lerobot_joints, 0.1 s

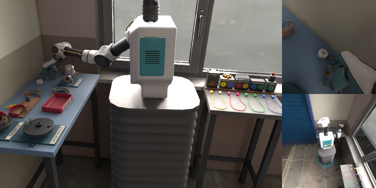R joints 42 30 51 35 -60 -21, 599 -497 16, 0 0 -100, 100 0 0, 18, tips 15 24 124, 15 70 125, 6 44 70, -10 41 62, -22 39 56. Torso joints 358. Base. Camera 52 1002 727, -2 -88 -47, -100 0 4
{"j1.pos": 41.7, "j2.pos": 29.8, "j3.pos": 51.3, "j4.pos": 35.2, "j5.pos": -59.9, "j6.pos": -21.3, "grip.pos": 19, "thumb_x.pos": 14.8, "thumb_y.pos": 23.6, "thumb_z.pos": 123.7, "index_x.pos": 14.7, "index_y.pos": 70.2, "index_z.pos": 124.8, "middle_x.pos": 6.3, "middle_y.pos": 43.8, "middle_z.pos": 70.5, "ring_x.pos": -10.2, "ring_y.pos": 40.9, "ring_z.pos": 62.4, "little_x.pos": -21.6, "little_y.pos": 39.4, "little_z.pos": 55.6, "t1.pos": 357.9, "forward.pos": 0.0, "left.pos": 0.0, "turn_left.pos": 0.0}

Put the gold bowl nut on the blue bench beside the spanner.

{"j1.pos": 41.6, "j2.pos": 31.8, "j3.pos": 57.8, "j4.pos": 36.5, "j5.pos": -66.0, "j6.pos": -20.1, "grip.pos": 25, "thumb_x.pos": 14.8, "thumb_y.pos": 17.9, "thumb_z.pos": 124.8, "index_x.pos": 14.7, "index_y.pos": 77.0, "index_z.pos": 125.8, "middle_x.pos": 6.2, "middle_y.pos": 43.2, "middle_z.pos": 74.1, "ring_x.pos": -10.2, "ring_y.pos": 40.1, "ring_z.pos": 65.6, "little_x.pos": -21.1, "little_y.pos": 39.2, "little_z.pos": 59.1, "t1.pos": 357.9, "forward.pos": -0.1, "left.pos": 0.1, "turn_left.pos": 0.0}
